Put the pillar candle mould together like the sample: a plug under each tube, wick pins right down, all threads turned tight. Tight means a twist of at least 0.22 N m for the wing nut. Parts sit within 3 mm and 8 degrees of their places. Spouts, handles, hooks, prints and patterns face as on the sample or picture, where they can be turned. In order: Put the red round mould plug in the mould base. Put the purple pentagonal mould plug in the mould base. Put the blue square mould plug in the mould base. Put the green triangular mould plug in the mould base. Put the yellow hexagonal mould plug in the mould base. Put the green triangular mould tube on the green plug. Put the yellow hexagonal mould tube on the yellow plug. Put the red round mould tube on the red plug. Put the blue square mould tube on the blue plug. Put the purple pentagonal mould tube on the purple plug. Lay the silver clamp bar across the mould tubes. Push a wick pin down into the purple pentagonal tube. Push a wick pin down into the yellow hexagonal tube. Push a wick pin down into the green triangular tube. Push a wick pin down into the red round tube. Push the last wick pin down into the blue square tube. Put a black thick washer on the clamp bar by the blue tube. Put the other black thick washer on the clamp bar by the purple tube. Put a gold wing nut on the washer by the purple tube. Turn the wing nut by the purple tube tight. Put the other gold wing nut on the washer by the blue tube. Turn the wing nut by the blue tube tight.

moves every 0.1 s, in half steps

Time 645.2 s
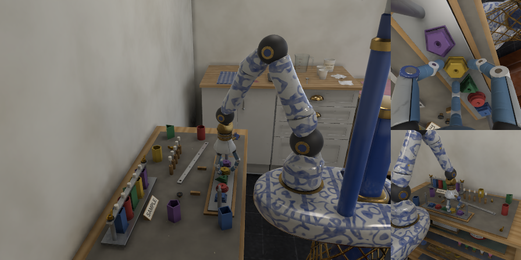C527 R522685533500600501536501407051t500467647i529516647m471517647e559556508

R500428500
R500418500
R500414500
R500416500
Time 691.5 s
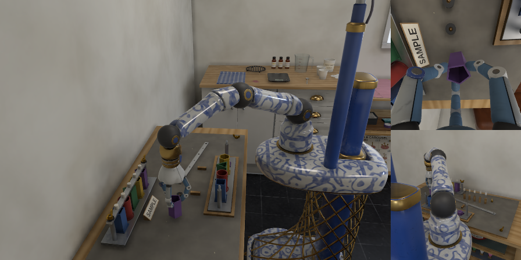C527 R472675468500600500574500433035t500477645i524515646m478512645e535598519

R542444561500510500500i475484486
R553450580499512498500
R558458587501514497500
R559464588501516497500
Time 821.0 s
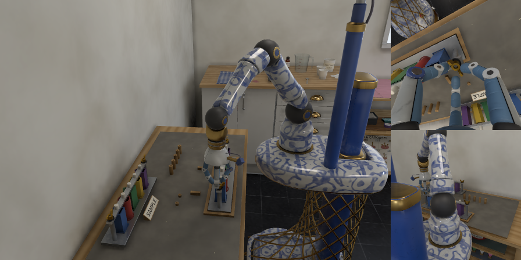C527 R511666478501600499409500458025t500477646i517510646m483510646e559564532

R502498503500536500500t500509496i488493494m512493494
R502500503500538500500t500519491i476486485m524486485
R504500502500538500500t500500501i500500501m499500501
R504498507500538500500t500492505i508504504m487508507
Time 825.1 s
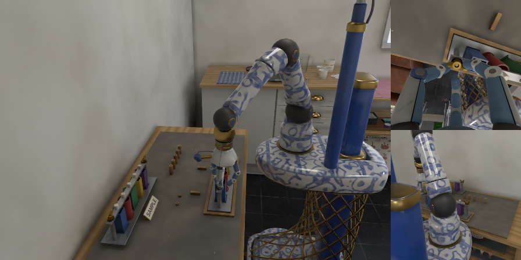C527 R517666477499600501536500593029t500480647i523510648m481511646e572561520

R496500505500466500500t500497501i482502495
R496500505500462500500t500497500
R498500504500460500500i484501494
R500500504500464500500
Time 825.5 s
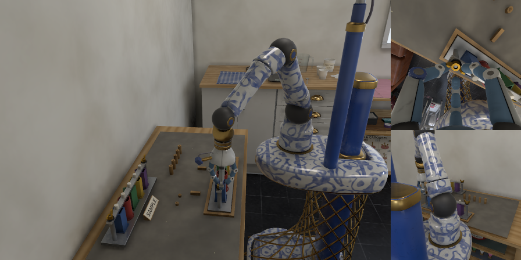C527 R516666478499600500508500600026t500478646i516512646m481511646e571561522

R502498503500478500500
R503498501500492500500i490499496
R503498501i492499497
hold
R503494501i493499497
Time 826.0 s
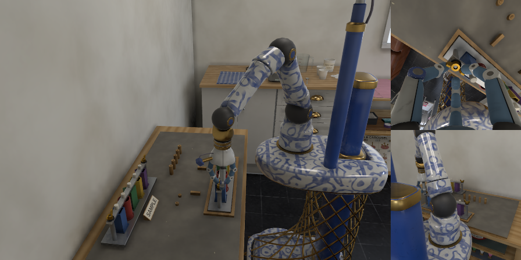C527 R516666478499600500502500600026t500477647i514512646m481511646e571561522

R503478501i494498497
R504456500t500500501i495498498
R507436500t500501500i496498498
R512424500t500498500i504501501m497502501
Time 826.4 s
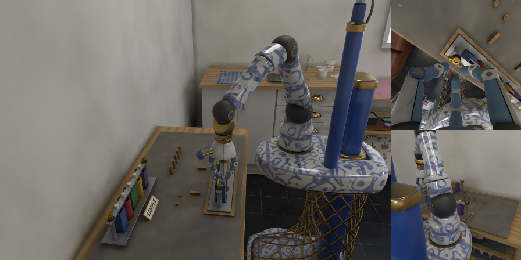C527 R516658478499600500502500600024t500477647i511510644m481511646e573559525

R526420496t500492499i514505502m492505500
R541420493t500487499i519508502m488507500
R553426490t500488500i517507502m489507500
R554434492
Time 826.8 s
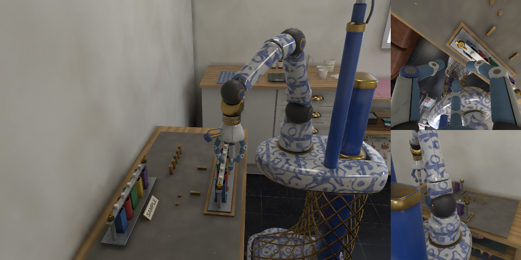C527 R524641477498600499502501600051t500465646i527517646m471517647e581554531

R543450494m496502500
R528466496i502501500
R514482496
hold
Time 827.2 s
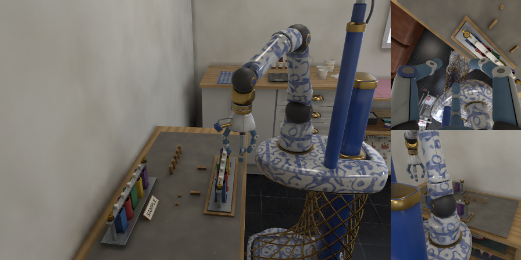C527 R531633476499600500502500600059t500462647i532519647m467519647e586552534

hold
hold
hold
hold
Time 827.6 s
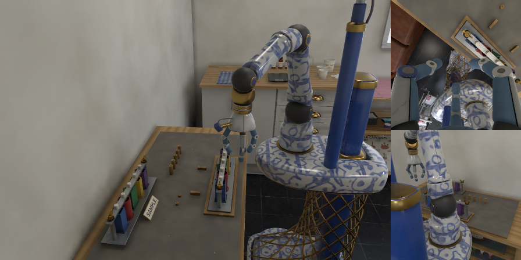C527 R531633475499600500502500600059t500462647i532519647m467519647e585552534

hold
hold
hold
hold
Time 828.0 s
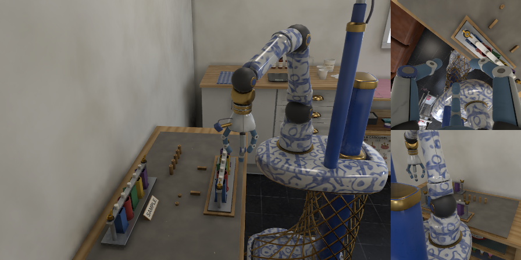C527 R531633475499600500502500600059t500462647i533519647m467519647e585552534

done
